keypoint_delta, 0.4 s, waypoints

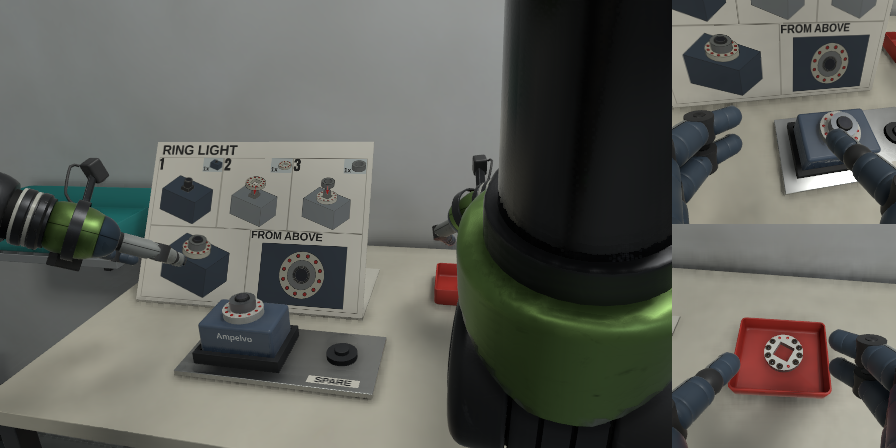R 210 288 707, 19 60 78, 98 -13 -14, 66, tips 0 -42 146, 12 41 147, -12 41 147. L -252 241 578, 36 58 74, 90 0 -44, 62, tips 0 40 145, 12 -39 146, -12 -39 147. Base. Camera 419, -2 34 94, 100 5 0

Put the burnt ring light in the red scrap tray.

done
